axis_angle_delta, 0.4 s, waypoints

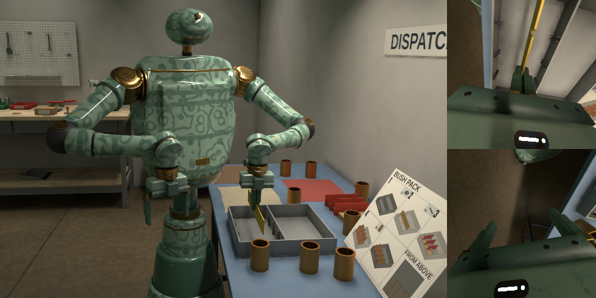R 352 -239 156, 0 0 -100, 0 100 0, 110. L 342 94 113, -1 0 -100, 45 89 -1, 2. Base. Camera 1352 -695 634, -81 53 -24, 54 84 1

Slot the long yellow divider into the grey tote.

right position: 0.0 0.0 0.0; rotation: 0.18 0.98 0.09 0.2
left position: 0.0 -0.1 -1.0; gripper: 0.0
base: 0.0 0.0 -0.1
